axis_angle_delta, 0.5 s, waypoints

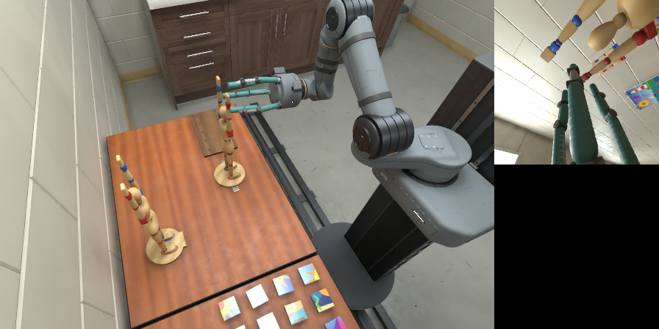R 475 -349 421, 99 -2 16, 16 1 -99, 60. Base. Camera 672 236 920, -23 -56 -79, -92 38 0

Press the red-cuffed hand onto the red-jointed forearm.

position: -6.2 0.1 1.3
base: 0.0 0.0 0.0
